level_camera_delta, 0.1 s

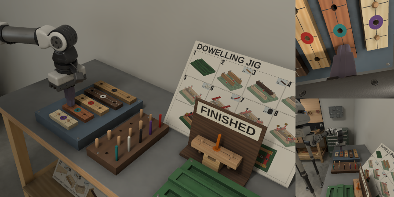R -230 530 788, 0 100 1, -63 1 -78, 0. Base. Camera 571, 3 54 84, 100 -5 0

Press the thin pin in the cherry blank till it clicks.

R500518500499500501501 B500500500
